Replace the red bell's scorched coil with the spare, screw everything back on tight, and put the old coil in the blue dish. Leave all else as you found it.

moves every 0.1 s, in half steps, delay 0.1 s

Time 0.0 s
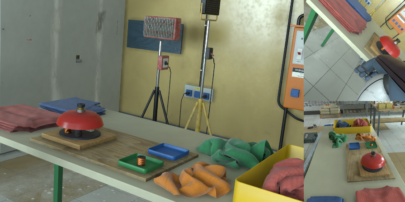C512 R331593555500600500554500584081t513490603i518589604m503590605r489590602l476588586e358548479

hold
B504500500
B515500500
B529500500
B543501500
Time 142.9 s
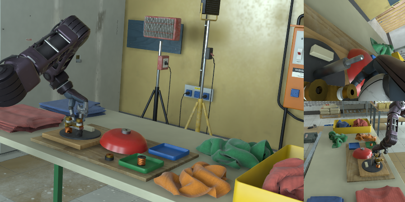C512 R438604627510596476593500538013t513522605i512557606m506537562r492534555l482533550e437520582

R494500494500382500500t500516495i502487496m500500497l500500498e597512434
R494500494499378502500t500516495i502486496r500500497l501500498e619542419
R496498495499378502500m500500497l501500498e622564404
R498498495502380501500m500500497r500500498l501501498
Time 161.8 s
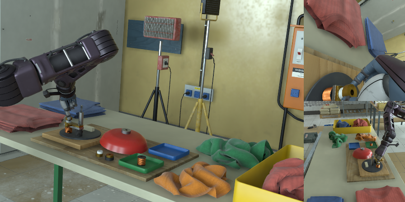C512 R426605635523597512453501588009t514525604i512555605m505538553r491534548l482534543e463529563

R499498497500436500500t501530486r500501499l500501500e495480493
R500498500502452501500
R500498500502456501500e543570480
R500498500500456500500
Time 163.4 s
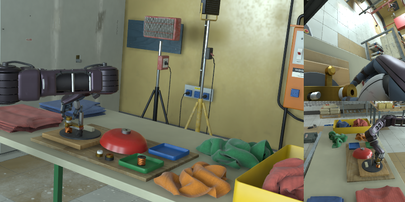C512 R427605635494597525403500477010t514524604i513555606m505538553r492536547l482535543e465555568

R496500500501562498500t500496500i499504500
R496500500501596498500t500494500i500506500m500499503r500500501l500499502e529456450
R494498499500596500500t499494500m500500505r500498505l500499503
R492496498502576501500t499497500m500500505r500499504e499428481
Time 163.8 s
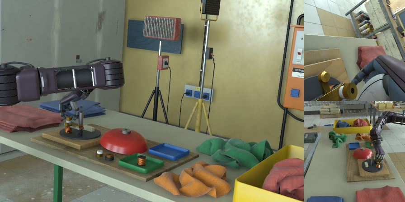C512 R427605635508596525403502525017t514519604i513561606m505537554r492536547l482534544e469549562

R493500501502566501500i500499500m500500505r500497504l501499504e480414499
R495500502502562501500m500500504r500499504e465406511
R496498500499558502500m500499504r500499504l500500503e462424516
R494498499499554502500m500500502l500500502e482470508
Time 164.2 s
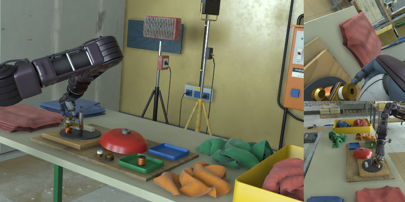C512 R427605635519596519428501569019t513517604i513561606m505537561r492533554l482533549e464529562

R494500499500554500500e508520502
R498498504502554501500m500500501e517546502
R499498506502564501500
R497498505500590500500
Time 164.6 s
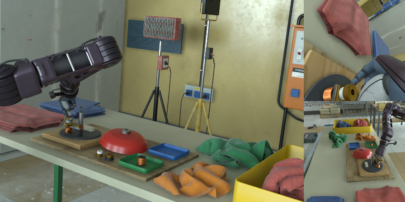C512 R427605635524597510461501592019t513517604i513561606m505536562r492533555l482533550e465535563

R494498506501614498500e454506564
R494498506503622499500e422472578
R497500505501624498500e390444582
R501498503501624498500e369434575
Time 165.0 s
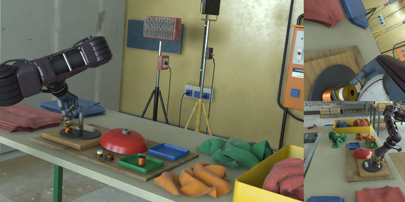C512 R426605635524597492531500595019t513517604i513561606m505536562r492533555l482533550e457534573

R501498503501626498500e376460565
R504496502501626498500e386484555
R502498501500606500500e400494542
R499498502500560500500
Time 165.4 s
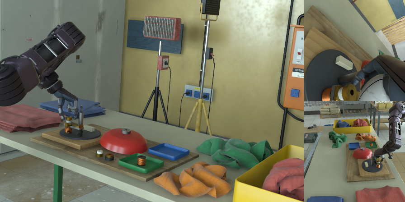C512 R427605635510597476593499536019t513517604i513561606m505536562r492533555l482533550e433525587

R497498501500520500500
hold
hold
R498498499500496500500t500505500i500494499
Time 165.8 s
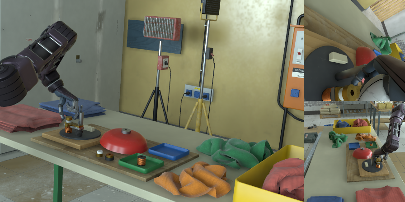C512 R427605636505597475598500520019t513517604i513561606m505536562r492533555l482533550e425525590

hold
R498498499500494500500i500494500
R496500498500490500500t500504500i500496500
R496500498500484500500t500499500i500501500e516500495
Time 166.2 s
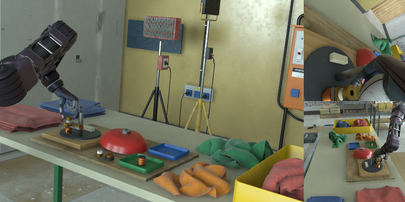C512 R427605636507597475597500524012t513522604i513556606m505536562r492533555l482533550e426525589

R496500498500472500500t500505499i501495498m500500499e531502489
R497500496500438500500t501510498i502489497m500500497r500500498l500500498e558502477
R496500495500402500500t501514496i502485496l501500498
R496498495500382500500m500500497r500500497e586488446
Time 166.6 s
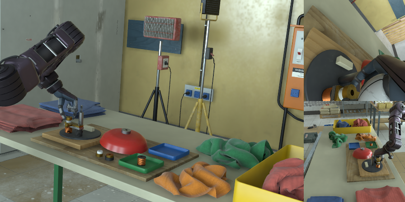C512 R427605635514596478584500553010t513523604i513555605m505536561r492533554l482533549e432525587

R494498494500378500500t500515496i502486496m500500497l501501498e609520436
R496500495500380500500t500514496r500500498e613536429
R498500495500378500500t500513496m500500497r500500498l500500498
R499500493500378500500r500500498l500500498e569502426
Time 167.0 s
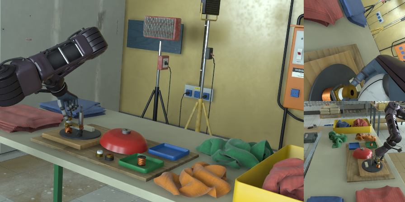C512 R426605635526596496514500599010t514524604i513555605m505536557r492533552l483534547e452527575

R499500493499384502500
R500498496500416500500m500500498r500500498l500500498
R499498497500452500500
R498500499500470500500
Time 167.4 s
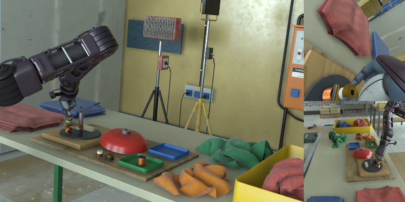C512 R426605635523596514446500584009t513524604i513556605m506537555r492533549l482533544e461526564

R498500499499474502500i502484495m500501498r500501499l500501499
R497500496497476501500e460458515
R497500501500476500500
R499498502501476498500
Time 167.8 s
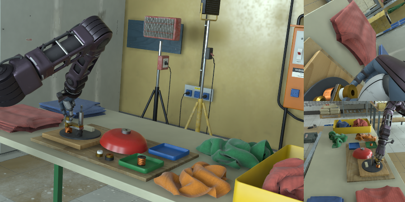C512 R426605635519597518430500572011t513522604i513554605m506537553r492534548l482534543e457520565

R501498498500474500500t501515496i502487496r500501499l500501499
R501500498501474498500e545568479
R501500498499462497500
R501500498499442497500
